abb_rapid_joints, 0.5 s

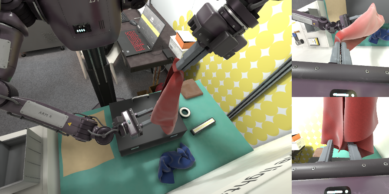R joints 62 28 -101 77 15 42 66, 512 114 319, 0 100 3, 100 0 0, 32. L joints 143 17 -146 67 -55 87 -58, 551 143 615, -19 -46 -87, 34 79 -50, 2. Torso joints 883. Base. Camera 743 -65 848, -50 30 -82, 44 90 6
T_ROB_R: MoveAbsJ [62.0,28.1,-100.8,77.2,14.8,41.5,66.2], vmax, fine, tool0;
T_ROB_R: g_MoveTo 31.8;
T_ROB_L: MoveAbsJ [143.1,17.2,-146.0,66.7,-55.3,87.3,-57.5], vmax, fine, tool0;
T_ROB_L: g_MoveTo 2.2;
Set_torso [882.5];
Set_base [0.0,0.0,0.0];

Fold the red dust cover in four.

T_ROB_L: g_MoveTo 1.3;
Set_base [-0.2,0.2,0.0];
